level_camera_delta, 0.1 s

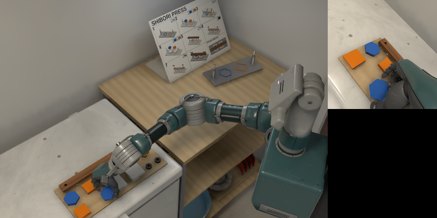R -196 1143 745, 8 98 -18, -88 15 46, 41, tips 15 9 125, 15 85 125, 6 44 75, -10 40 66, -21 39 60. Base. Camera 1179, 0 70 71, 100 0 0

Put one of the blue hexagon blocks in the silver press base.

R500504500501500500501t500500500i500500500m500500500r500500501l500500500 B500500500
